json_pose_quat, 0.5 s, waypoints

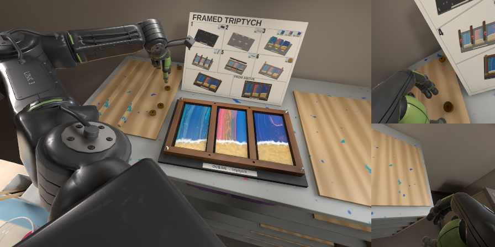R 442 -265 211, -1 0 -100, 100 1 -1, 28, tips 15 25 124, 24 68 126, 6 69 125, -10 40 66, -21 39 60. L 399 556 96, 0 0 -100, -63 -78 0, 44, tips 15 -17 124, 23 -74 125, 6 -76 125, -10 -40 66, -21 -39 60. Base. Head 49 50. Camera 71 59 497, 42 49 -77, 76 -65 0
{"right": {"position": [0.442, -0.265, 0.211], "rotation": [0.005, -0.704, -0.711, 0.003], "gripper": 0.028, "thumb": [0.015, 0.025, 0.124], "index": [0.024, 0.068, 0.126], "middle": [0.006, 0.069, 0.125], "ring": [-0.010, 0.040, 0.066], "little": [-0.021, 0.039, 0.060]}, "left": {"position": [0.399, 0.556, 0.096], "rotation": [0.001, -0.943, 0.332, -0.002], "gripper": 0.044, "thumb": [0.015, -0.017, 0.124], "index": [0.023, -0.074, 0.125], "middle": [0.006, -0.076, 0.125], "ring": [-0.010, -0.040, 0.066], "little": [-0.021, -0.039, 0.060]}, "base": [0.000, 0.000, 0.000], "head": [0.859, 0.871]}

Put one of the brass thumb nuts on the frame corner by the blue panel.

{"right": {"position": [0.442, -0.266, 0.211], "index": [0.024, 0.068, 0.125], "middle": [0.006, 0.068, 0.125], "ring": [-0.010, 0.040, 0.065], "little": [-0.021, 0.039, 0.058]}, "left": {"position": [0.396, 0.572, 0.066], "rotation": [0.000, -0.951, 0.310, -0.002], "gripper": 0.025, "thumb": [0.015, -0.026, 0.123], "index": [0.023, -0.068, 0.124], "middle": [0.006, -0.069, 0.124], "ring": [-0.010, -0.040, 0.064], "little": [-0.021, -0.039, 0.058]}, "base": [0.000, 0.000, 0.001], "head": [0.858, 0.871]}
